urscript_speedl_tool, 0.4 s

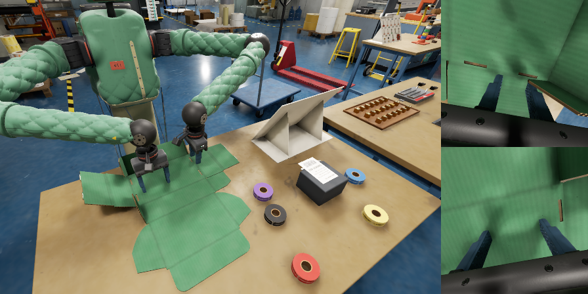R -225 595 534, 6 99 -10, -85 0 -53, 78. L -94 582 669, -5 100 8, -55 -9 83, 38. Base. Camera 611, 1 62 79, 100 -1 0

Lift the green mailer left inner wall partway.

speedl(in_tool([0.000, -0.002, 0.000, 0.00, 0.00, 0.00]), a=5) # right
rq_move(74) # right
speedl(in_tool([-0.096, -0.010, -0.018, 0.08, 0.06, -1.13]), a=5) # left
rq_move(143) # left
set_base([0.000, 0.000, -0.002])
